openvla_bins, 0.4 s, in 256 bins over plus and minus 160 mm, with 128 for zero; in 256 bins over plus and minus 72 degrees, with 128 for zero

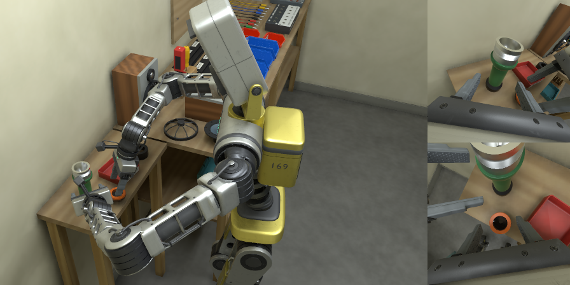R -324 137 1455, -36 81 47, -36 -59 73, 73. L -401 158 1391, -40 -18 90, 89 -30 34, 76. Base. Camera 1960, 4 -78 -62

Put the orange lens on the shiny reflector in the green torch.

128 128 128 128 128 128 169 123 138 134 142 132 147 176 128 128 128
